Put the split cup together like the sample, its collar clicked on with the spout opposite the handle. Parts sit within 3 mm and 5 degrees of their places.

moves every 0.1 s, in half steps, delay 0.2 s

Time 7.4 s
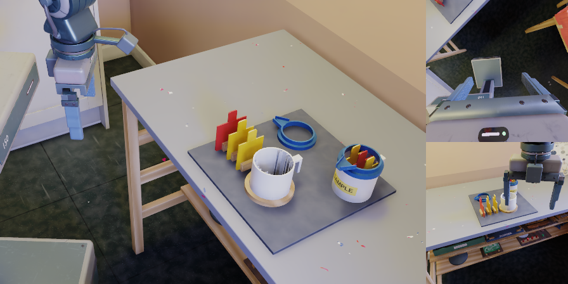C541 R452642433500600499503499400110e386538470

hold
B502500505
B507500517
B515500534
B522501550
R504500503 B527502563
R502500504 B530502570
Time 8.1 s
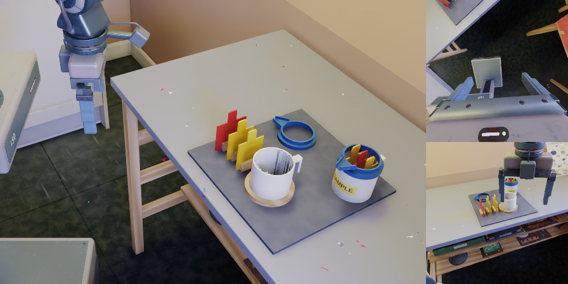C541 R460642441500600500511500401110e391538473

B531502571
B531502569
B528502565
B524501555
B518501540
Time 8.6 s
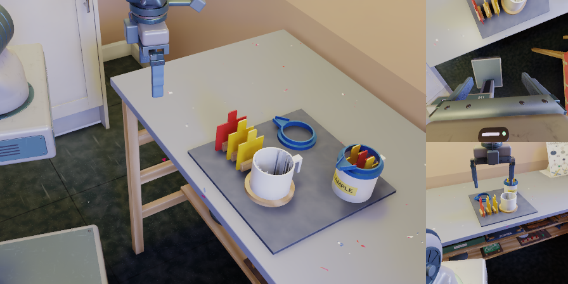C541 R482642471500600500536499407110e407538483

B511501524
R498500496
hold
hold
R502500499
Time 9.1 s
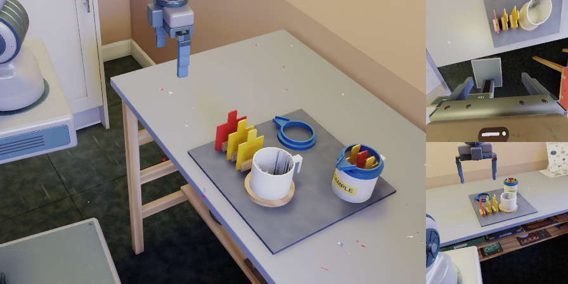C541 R487642481500600499543499410110e411538488

hold
hold
hold
hold
R511506499 B500500500
R524512498500498500490
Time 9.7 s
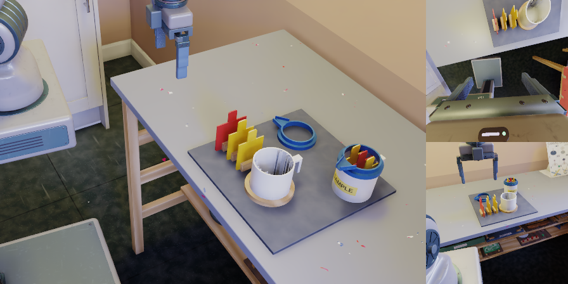C541 R487642481501600500543499410110e411538488

R545522498
R564532499500496500476
R581542499500494500500
R594548496500492500475
R600554495501490497500
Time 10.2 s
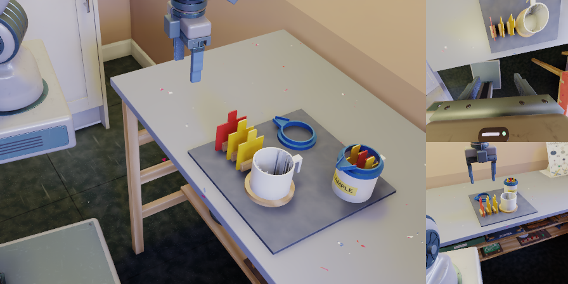C541 R500648480500600499546500411076e427542489

R599558498501488497475
R595564498500490500500
R589570496500492500500
R576576497501494497500
R556576499501496497500
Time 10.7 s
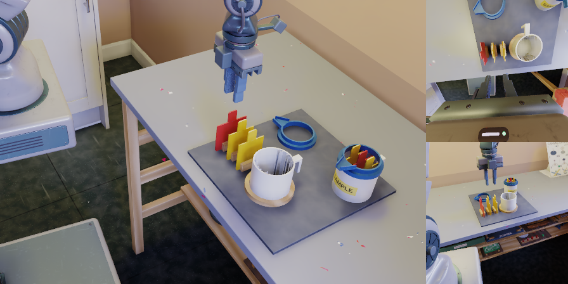C541 R525665479500600500553500415026e453555488

R532564501
R513550499
R504528498
R500514500
hold
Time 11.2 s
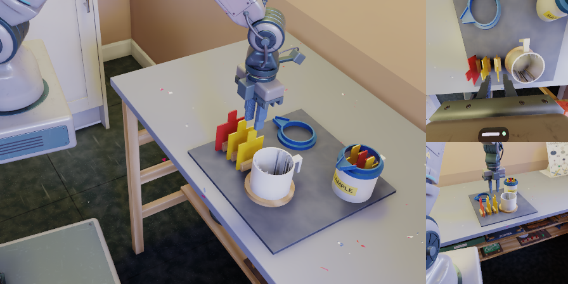C541 R533680479500600500555500416026e465565488

hold
hold
R499506498
R499514498
R499526498
R500532500498500501500
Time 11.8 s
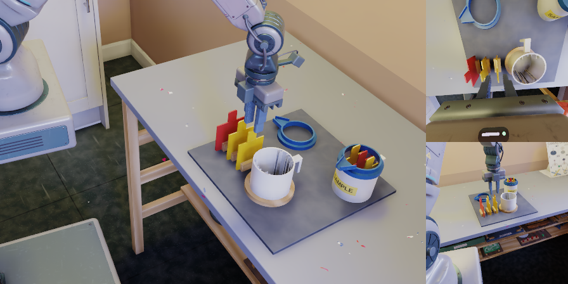C541 R533681479501600500555499416026e466566488

R500532500
R500526500
R500516500
R500508500
hold
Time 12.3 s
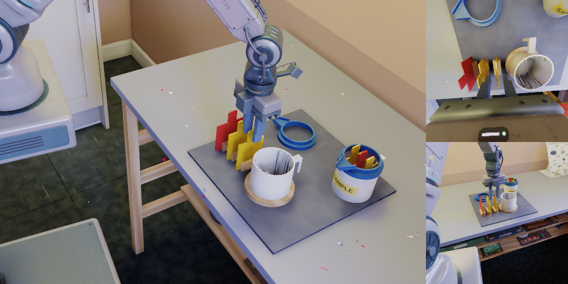C541 R533689479500600499555499416026e469570488

hold
R500500500500500500474
hold
hold
hold
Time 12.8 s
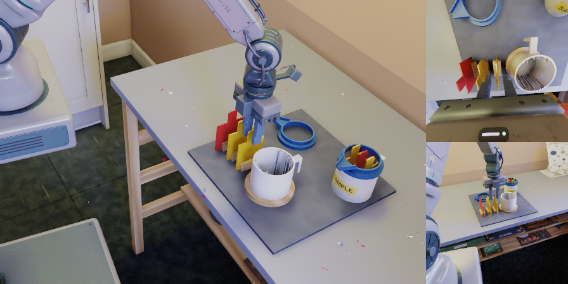C541 R533689479500600499555499416002e469570488

hold
hold
R500490500
R500478500
R500462500
R501448497
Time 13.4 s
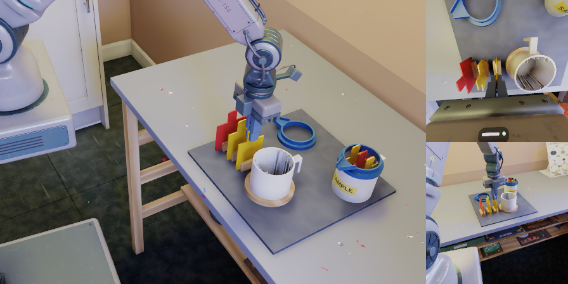C541 R533688479500600499555499416002e468569488

R504432491
R511422483
R523424467
R534432449
R544450435
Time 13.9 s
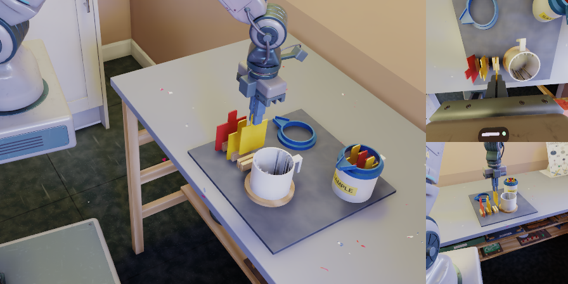C541 R535672476500600499555499416002e463563486

R547468428
R542486436
R536498448
R523512467
R511522483
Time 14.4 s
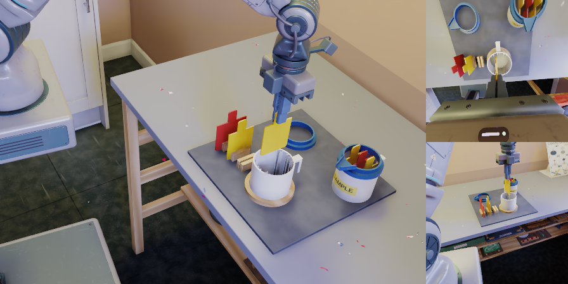C541 R546662460500600499555499416002e468569478

R504518495
R502510499
R500504500
hold
hold
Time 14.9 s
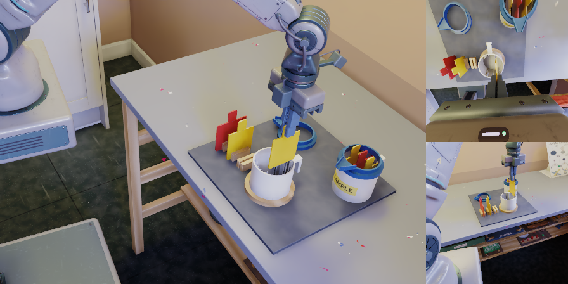C541 R548666456500600499555499416002e470572477

hold
R500506500
R499512498
R499518498
R499520498
R498528501
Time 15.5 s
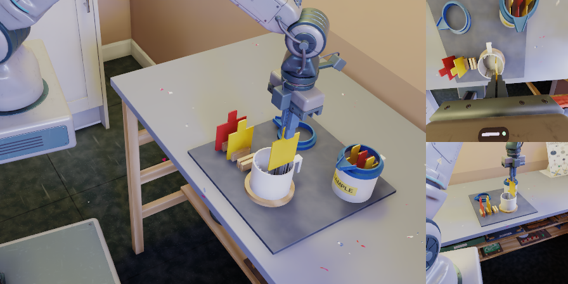C541 R548667456500600499555499416002e470572477

R500538500
R500548500
R500554500
R500554500
R500550500
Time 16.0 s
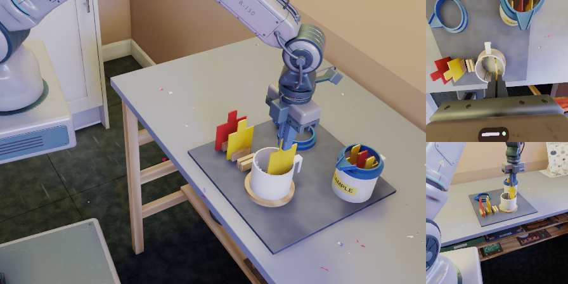C541 R548677456500600499555499416002e474576476

R500540500
R500528500
R498516501
R500508500
R500502500
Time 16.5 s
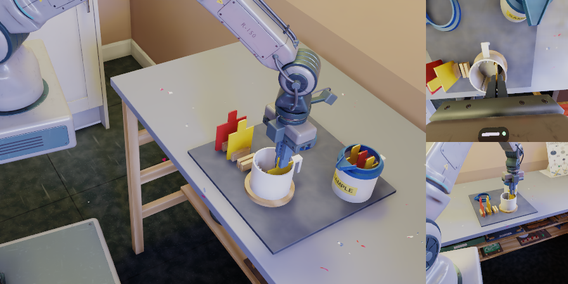C541 R548688456500600499555499416002e477581476

hold
hold
R500502500500500500511
hold
hold
R500500500
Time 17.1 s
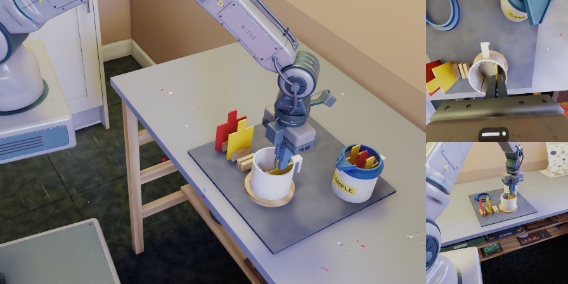C541 R548688456500600499555499416013e477581476

hold
hold
hold
hold
hold
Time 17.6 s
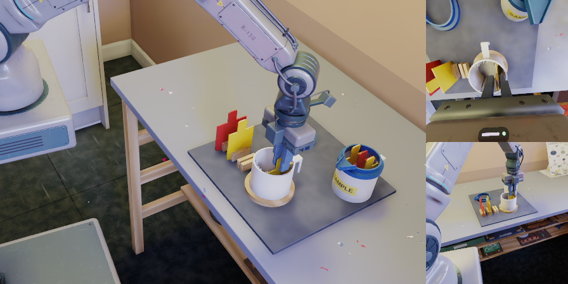C541 R548688456500600499555499416013e477581476

R500488500
R500476500
R498456501
R497444506
R487446521
